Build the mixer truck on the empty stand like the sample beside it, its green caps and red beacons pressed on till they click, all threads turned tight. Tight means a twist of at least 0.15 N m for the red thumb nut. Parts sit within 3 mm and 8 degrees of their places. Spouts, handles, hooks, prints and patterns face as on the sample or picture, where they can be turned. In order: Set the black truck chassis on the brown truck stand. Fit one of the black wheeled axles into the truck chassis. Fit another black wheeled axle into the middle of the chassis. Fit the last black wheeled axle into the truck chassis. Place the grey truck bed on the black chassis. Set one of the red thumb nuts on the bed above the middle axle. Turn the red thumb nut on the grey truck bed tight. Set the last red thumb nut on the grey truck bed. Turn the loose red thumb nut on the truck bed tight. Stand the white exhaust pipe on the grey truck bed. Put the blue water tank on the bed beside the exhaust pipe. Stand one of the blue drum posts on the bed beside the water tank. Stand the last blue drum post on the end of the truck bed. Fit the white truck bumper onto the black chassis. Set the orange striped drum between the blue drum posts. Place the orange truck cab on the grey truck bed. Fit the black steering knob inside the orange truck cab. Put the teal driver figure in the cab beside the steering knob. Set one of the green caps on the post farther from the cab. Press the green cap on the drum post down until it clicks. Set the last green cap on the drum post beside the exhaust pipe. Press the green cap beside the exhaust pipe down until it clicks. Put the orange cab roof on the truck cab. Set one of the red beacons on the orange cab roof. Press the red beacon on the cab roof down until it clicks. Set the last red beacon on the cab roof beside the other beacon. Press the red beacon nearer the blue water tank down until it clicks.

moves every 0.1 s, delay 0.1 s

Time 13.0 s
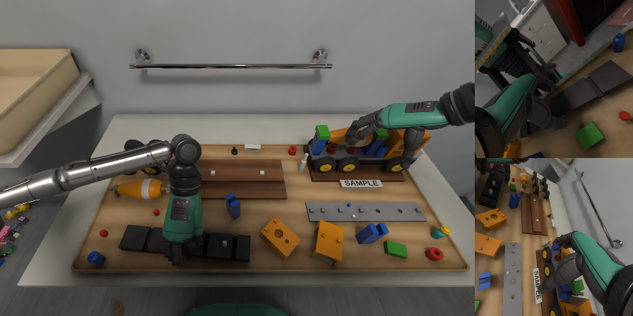C552 R575588323500600501415500553096t515488623i521606624m504606625r487607622l472604602e628537235 L468626290500600501507499600074t515498625i524409626m506409625r490460566l479461559e404567275 E500543

L501512500t500498500i500502500m500503500
L500510500t500492500i500508500m500508500
L500508499t500488500i500511500m500512500
L500505499t500489500i500511500m501512500
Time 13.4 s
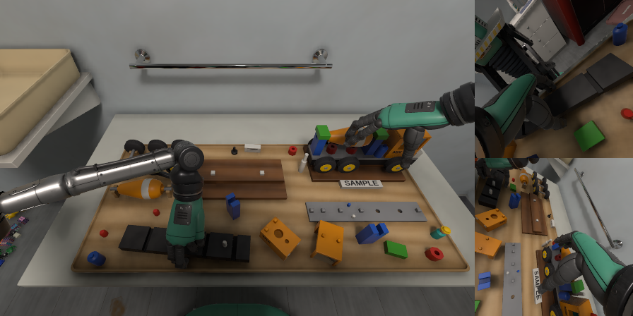C552 R575588323500600501415500553096t515488623i521606624m504606625r487607622l472604602e628537235 L468631290500600500508500600065t515494625i524414626m506414625r490460566l479461559e405569274 E500543

L500502500t500490500i500505500m501505500
Lt500502500i500500499m500501500
Lt501486498i499507499m499507498r500500498l500500499
Lt502470494i499515498m499515496r500500497l500500498
Lt504458487i498521496m499521493l501500497
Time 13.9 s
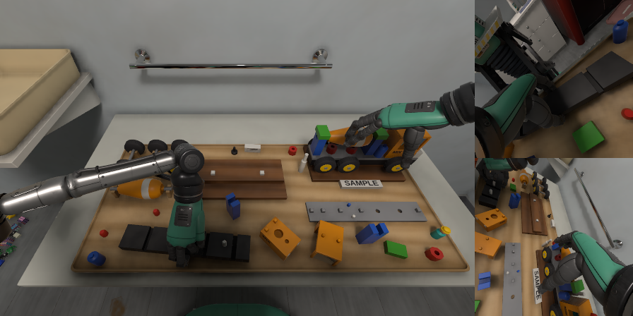C552 R575588323500600501415500553096t515488623i521606624m504606625r487607622l472604602e628537235 L468632290500600500508500600053t515488625i523420625m506420625r490460566l479461559e405569274 E500543

Lm500520494r500500497
Lt504457486i498523495m500523493r500500497l501499497
Lr500500497
Lt503459486r500500497l500500498
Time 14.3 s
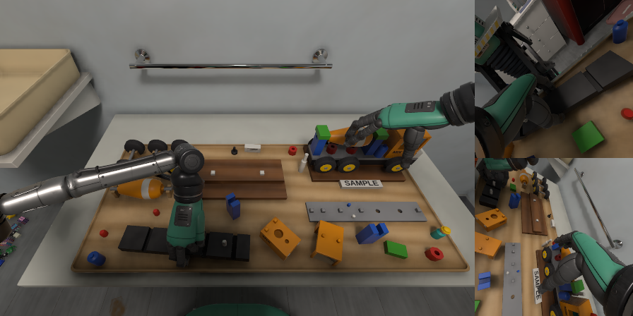C552 R575588323500600501415500553096t515488623i521606624m504606625r487607622l472604602e628537235 L468632290500600500508500600050t516485624i523421625m506421625r490460562l479461556e405569274 E500543

Lt502462489i499521496m499521494r500500497l500500498
Lt502468491i499518497m499518495l500500498
Lt501471494i499516498m499516497r500499497l500499498
L500494500t501476495i499513498m500513497
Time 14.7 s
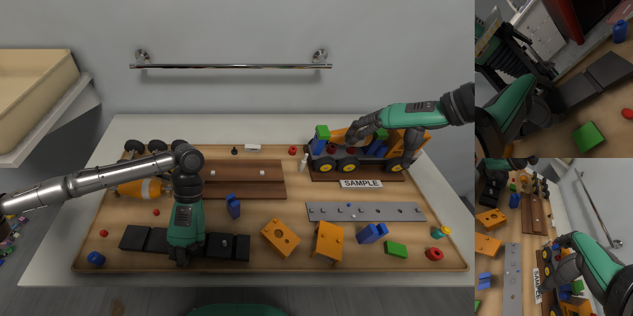C552 R575588323500600501415500553096t515488623i521606624m504606625r487607622l472604602e628537235 L468632290500600500508500600050t515486624i524421625m506421625r490460559l479460553e405569274 E500543

L500484500t500478496i499512498m500512497l500499499
L500471500500496500500t500480497i499510499m500511498r499499499l500499499
L500459500500489500500t501476496i499512499m500513497
L501455503500481500500t503467492i499516497m500517495r499498499
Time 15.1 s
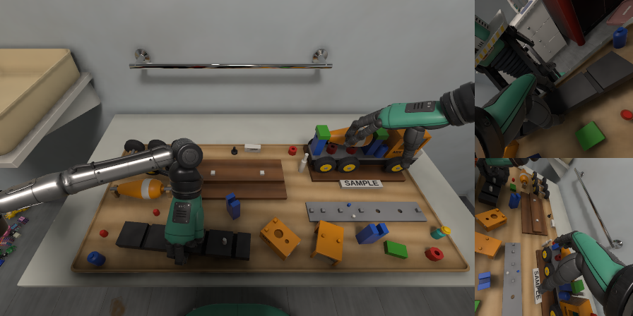C552 R575588323500600500415500553096t515488623i521606624m504606625r487607622l472604602e628537235 L468625290500600501504499600051t515487624i524422625m506421626r490459557l478459551e403566274 E500543

L503459505500473500500t504459488i498520496m499520493l500499500e485485496
L506467509499467500500t504457487i498521495m499521493e485487494
L509472513499465500500m499521493e487489494
R501499500 L511477516499465500500t504458487
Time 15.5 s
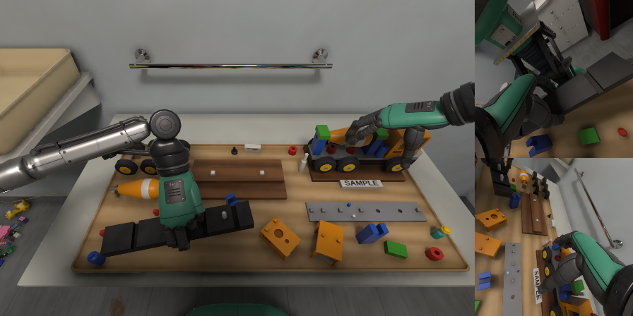C552 R575588323500600500415500553096t515488623i521606624m504606625r487607622l472604602e628537235 L470609293500600500466500594050t515487624i523422625m506422625r490457556l478458551e397561272 E500543

L513482518500465500500t504461489i499518496m500519494
L514487519500465500500t503466492i499516497m500517495
L514492520500465500500t502471494i499514498m499514496
L514495520500465500500t502475495i499511498m499512497
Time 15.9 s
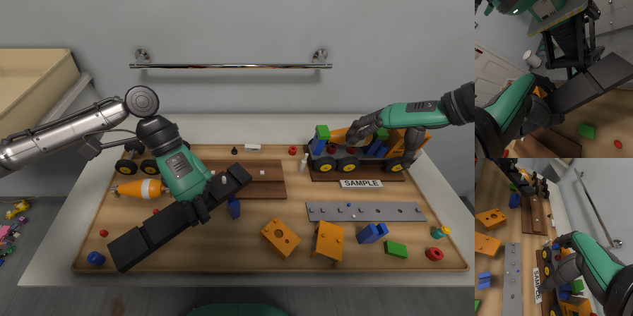C552 R576588323500600501415500553096t515488623i521606624m504606625r487607622l472604602e628537235 L475603299499600500430500571050t515487624i524422625m507422625r490457556l478458551e395560270 E500543

L515497520501465500500t502478497i499510499m499511498
L515498520501465500500t502479497i499509499m500510498e494497495
L514499520501465500500t502474495i499512498m500513497e495496496
L514500520501465500500t503468492i499515497m500516495e497498497
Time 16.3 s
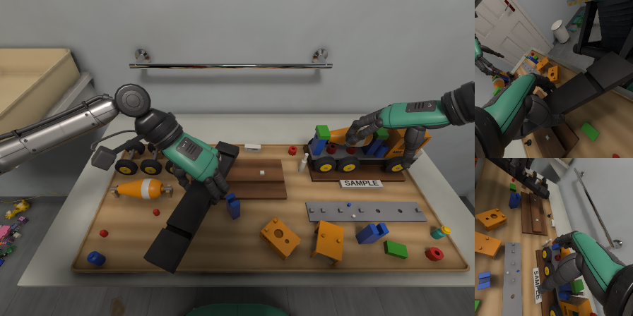C552 R576588323500600501415500553096t515488623i521606624m504606625r487607622l472604602e628537235 L481601309499600499403499524051t515487625i524421625m506421626r490457556l478458551e393559268 E500543

L515500520501465499500t503460489i498520496m499520494e499500499
L515500519500465499500t504457487i498521496m499522493
L514500520501465500500t504457486
L515500520501465500500t504458487m499521493
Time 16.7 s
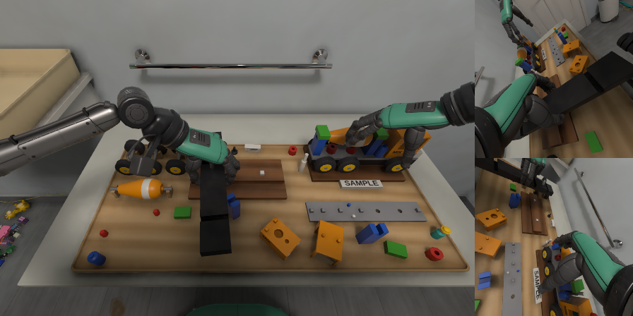C552 R576588323500600500415500553096t515488623i521606624m504606625r487607622l472604602e628537235 L487601317500600499403500475050t515487624i524422625m506422625r490457556l478458551e393559269 E500543

L516500521501465500500t503462489i498519496m499519494
L516501521501465500500t503467492i498517497m499517495
L515502522501464501500t502472494i499514498m500514496
L516504522501464501500t502477496i500512498m500512497
